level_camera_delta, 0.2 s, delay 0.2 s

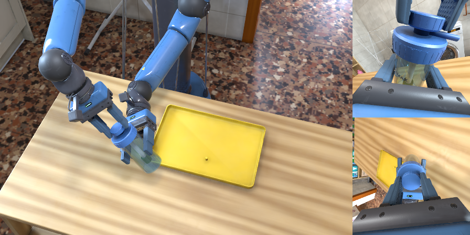R -157 893 632, 54 82 -20, -83 48 -28, 40. L -109 966 597, 2 -5 -100, -84 54 -4, 63. Camera 1097, 0 80 60, 100 0 0

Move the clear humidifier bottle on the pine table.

R500499499499501500514 L500500500500500501490
